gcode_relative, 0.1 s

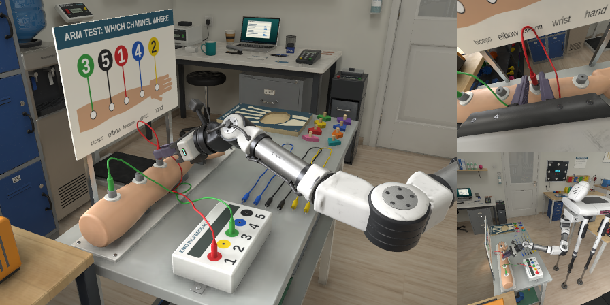R 953 255 131, 91 12 -39, 13 -99 1, 21. Base. Camera 349 920 540, 48 -77 -42, -85 -53 0

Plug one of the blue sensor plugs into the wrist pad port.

G91 G1 X-6.5 Y-0.6 Z2.6
